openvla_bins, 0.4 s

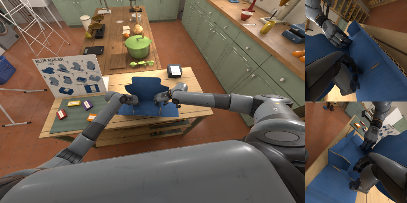R 62 18 772, 2 41 91, -99 -9 7, 36, tips 17 20 124, 26 72 125, 6 73 125, -15 76 121. L -140 17 795, -5 18 98, -99 10 -6, 0, tips 15 -33 107, 24 -46 108, 6 -47 67, -14 -43 56. Head -8 59. Camera 1493, 0 -52 -86

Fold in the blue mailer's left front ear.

128 131 135 128 128 128 59 127 132 128 127 121 128 128 123 128 128 122 128 128 128 128 128 128 128 0 128 128 128 128 128 128 128 128 128 128 128 128 128 128
